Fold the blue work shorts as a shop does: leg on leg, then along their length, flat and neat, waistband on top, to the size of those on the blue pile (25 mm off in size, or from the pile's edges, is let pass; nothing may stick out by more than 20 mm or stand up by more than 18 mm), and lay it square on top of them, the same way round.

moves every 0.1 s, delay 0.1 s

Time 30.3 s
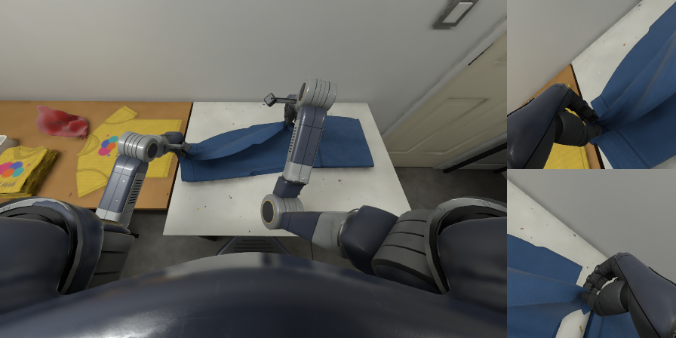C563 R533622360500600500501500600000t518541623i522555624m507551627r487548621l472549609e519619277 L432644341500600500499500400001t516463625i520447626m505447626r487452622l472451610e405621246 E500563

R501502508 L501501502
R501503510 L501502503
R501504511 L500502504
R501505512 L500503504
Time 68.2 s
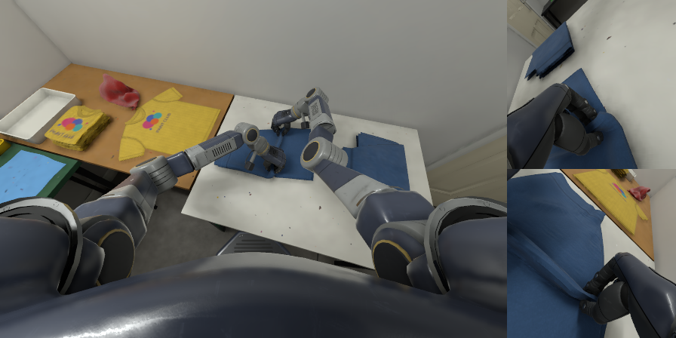C563 R532668383500600500402500518006t516529625i522548625m504551625r487548622l472549610e547602308 L522668333501600500402501519011t515473625i521445626m504448626r487452622l472451609e432610300 E500563

Rt503535485i496482491m500491495 Lt502477494i499513496m501504497
Lt504466488i498518493m501507495
Rt503535485m500490495 L499503498t504466486i498519492m501509495
Ri497480490 Lt504467486i500519492m500510495
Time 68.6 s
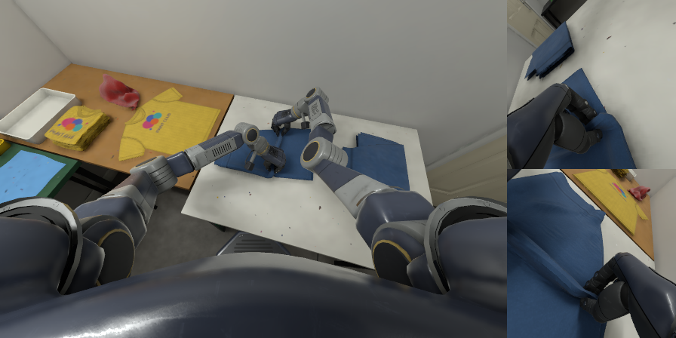C563 R532668383500600500402500518004t516531624i522550625m503551625r487548622l472549610e547602308 L522668333501600501402501519004t515468624i519448626m504449625r487452622l472451609e432610300 E500563

hold
Lt504468486i499520491m501511495
Lt504467485i499521490m502511495
Li498521491
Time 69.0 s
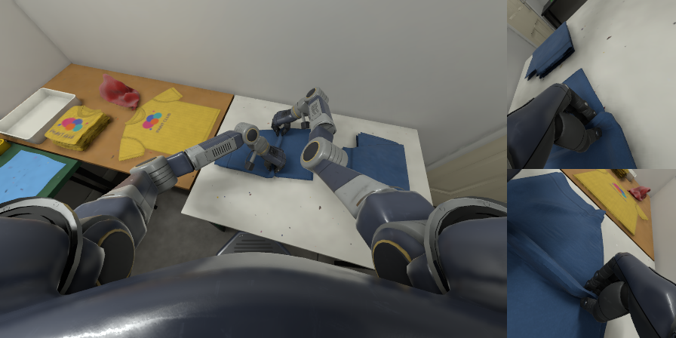C563 R532668383500600500402500518004t516532624i521550626m502550625r487548622l472549610e547602308 L522668333501600501402501519002t515467624i521448626m504450625r487452622l472451609e432610300 E500563

hold
hold
Lt504465485m500512495
hold
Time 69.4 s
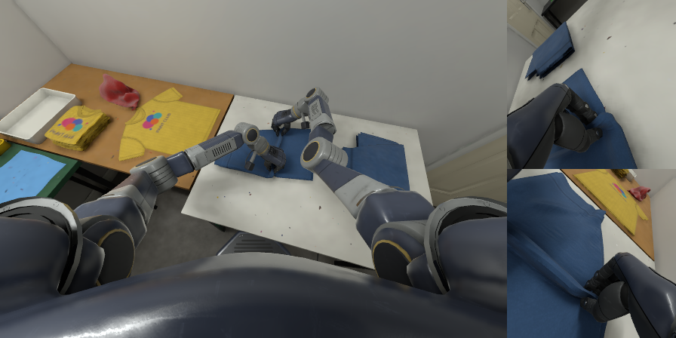C563 R532668383500600500402500518004t516532624i521550626m502550625r487548622l472549610e547602308 L522668333501600501402501518002t516467624i522450626m505450626r487452622l472451609e432610300 E500563

Li497520490m499512494
Lt503464484
hold
L499503498
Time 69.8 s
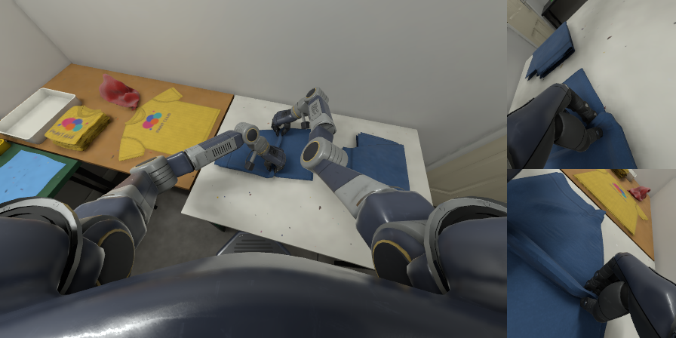C563 R532668383500600500402500518004t516532624i521550626m502550625r487548622l472549610e547602308 L522668333501600501402501518002t516467625i521449626m508451626r487452622l472451609e432610300 E500563

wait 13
R500500499 L499501498
R500497499 L499498498
R500494499 L499495499
R500491499500501500500 L499492499
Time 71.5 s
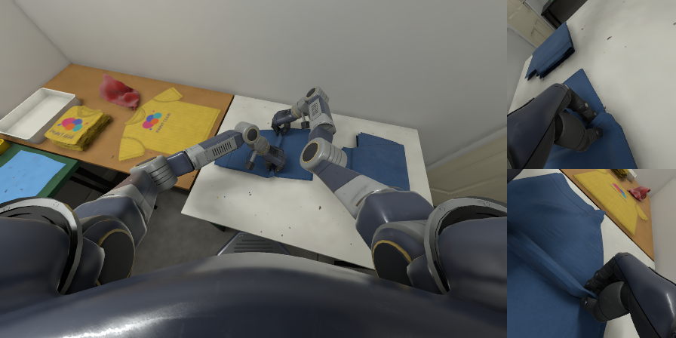C563 R532667383501600500402501518004t516532624i521550626m502550625r487548622l472549610e547602308 L522667333501600500402500519002t516467625i521449626m508451626r487452622l472451609e432610300 E500563

R500488498 L499489499499500501500
R500486498 L499487499
R500485499 L500486499
R500485499 L500486500
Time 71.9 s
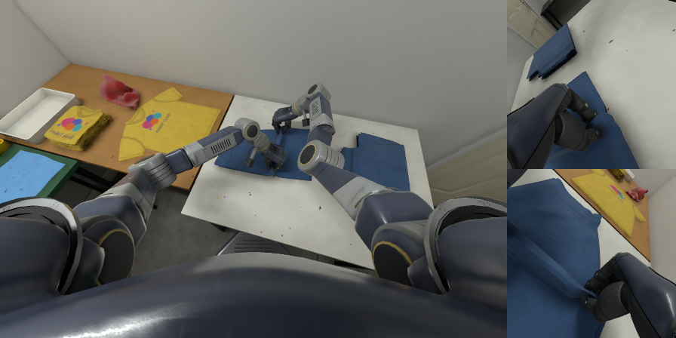C563 R532663382501600500402501519003t516532624i521551626m502550625r487548622l472549610e545603307 L522663333500600499402500519002t516467625i521449626m508451626r487452622l472451609e432609301 E500563

R500484500500501500500 L500485501
R500483499m503490496 L500483501500501500500
R501482499 L500483500
R501483500 L500483500
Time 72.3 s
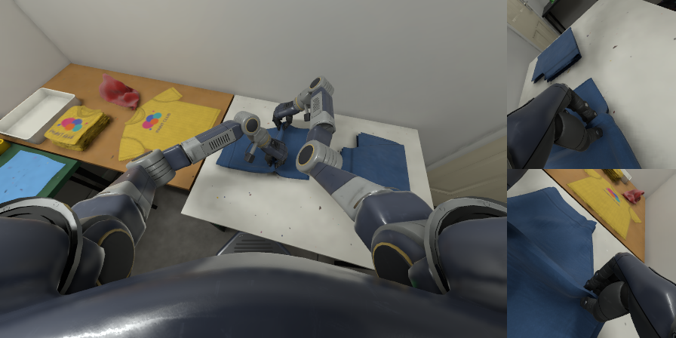C563 R532656382500600500402501520003t516532624i521551626m502550625r487548622l472549610e544603306 L522656333500600499402500519002t516467625i521449626m508451626r487452622l472451609e431607303 E500563

R501483500500501500500t503535485m502490495 L500483500
R501483500 L500484501500501500500e499491507
R501484500 L500485501e499490507
R501485500 L500486500
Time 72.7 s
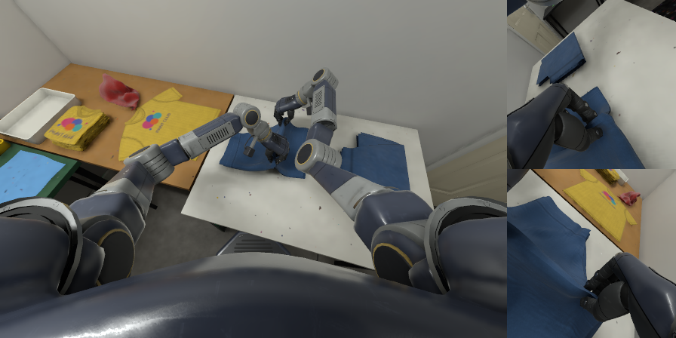C563 R532649383500600500402500521003t516532624i521551626m502550626r487548622l472549610e543602307 L522649334500600499402500520002t516467625i521449626m508451626r487452622l472451609e431603305 E500563

R501487500500501500500 L500486500
R501488500 L500488499
R500490500 L500490499500501500500
R500492500 L499492500
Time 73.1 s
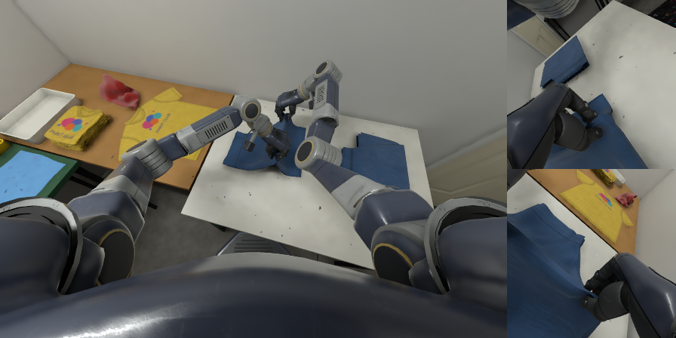C563 R533643384500600500402500522003t516532625i521551626m502550626r487548622l472549610e543601308 L522644335500600499402500521002t516467625i521449626m508451626r487452622l472451609e430601307 E500563

R500495499
L500498499
R500499499 L500499498
hold
hold
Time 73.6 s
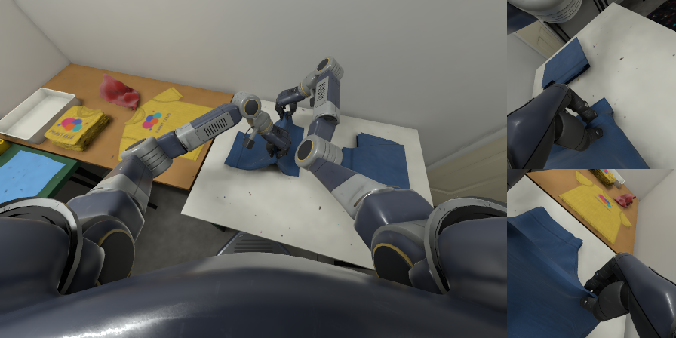C563 R533641384500600500402500521003t516532625i521551626m502550626r487548622l472549610e543600309 L522641335500600499402500522002t516467625i521449626m508451626r487452622l472451609e431600308 E500563

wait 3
R500496499 L500497499
R500493499 L500493500
R500491499 L499491500
R500490499500501500500 L499490500
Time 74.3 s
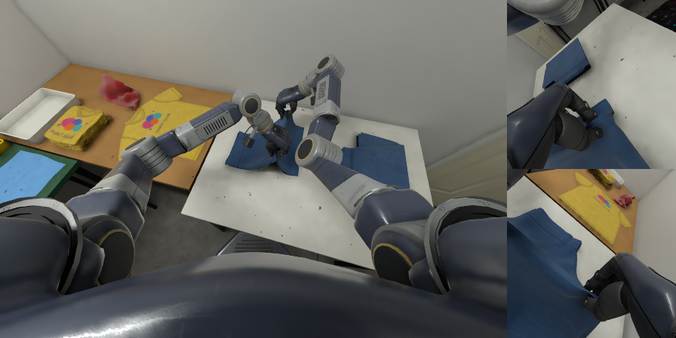C563 R533640384500600500402500522003t516532625i521551626m502550626r487548622l472549610e543600309 L522640335500600499402500522002t516467625i521449626m508451626r487452622l472451609e431600308 E500563

R500488500 L499489500
R499488500 L499488500
R500487500 L499487501500501500500
R500485500501501500500 L499485501
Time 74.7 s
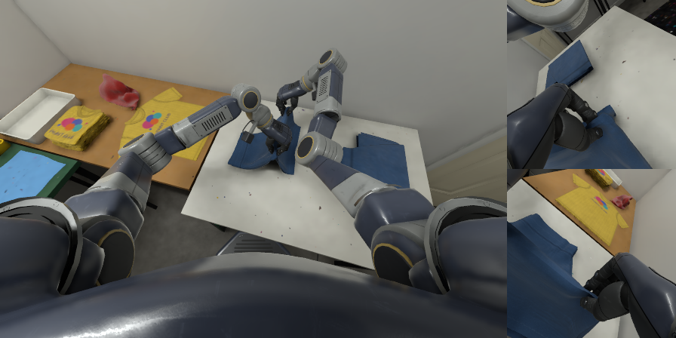C563 R533635384500600500403500522003t516532625i521551626m502550626r487548622l472549610e543598310 L522635336500600499402500522002t516467625i521449626m508451626r487452622l472451609e431598309 E500563

R500484500 L499484501
R499484500 L498484501501501500500
R499483501 L498483502e499489506
R499483501500501500500 L498482502
